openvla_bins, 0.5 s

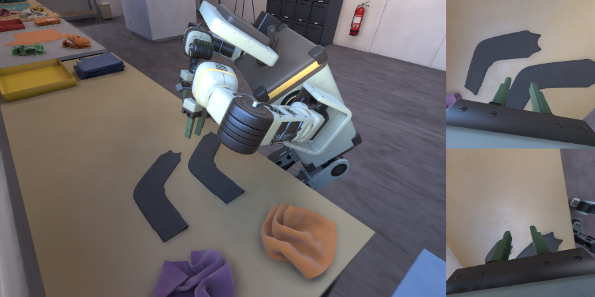R -137 -196 1049, -28 82 50, 80 -8 59, 39. L -102 -53 863, -27 85 46, 58 -23 78, 39. Base. Camera 626, 0 -79 -61

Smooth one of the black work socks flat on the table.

148 146 126 138 107 98 91 153 158 110 143 81 86 91 128 128 128
